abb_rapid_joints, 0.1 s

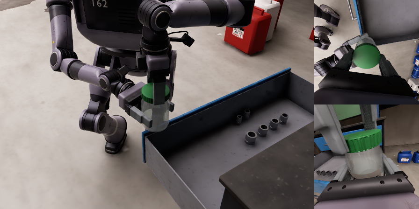R joints 44 -12 -59 70 -155 17 7, 508 253 211, 51 86 -8, 86 -51 0, 81. L joints 104 40 -90 84 -81 100 159, 501 240 285, 1 1 -100, 91 41 1, 74. Torso joints 197. Camera 1099 378 742, -75 -17 -64, -22 98 0
T_ROB_R: MoveAbsJ [44.4,-12.2,-59.0,69.6,-154.7,17.4,6.9], vmax, fine, tool0;
T_ROB_R: g_MoveTo 80.9;
T_ROB_L: MoveAbsJ [103.7,39.6,-89.5,83.8,-81.0,100.1,159.5], vmax, fine, tool0;
T_ROB_L: g_MoveTo 74.1;
Set_torso [196.7];

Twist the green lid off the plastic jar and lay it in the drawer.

T_ROB_R: g_MoveTo 71.7;
T_ROB_L: MoveAbsJ [105.6,39.3,-88.7,81.6,-80.1,102.6,156.4], vmax, fine, tool0;
T_ROB_L: g_MoveTo 64.1;
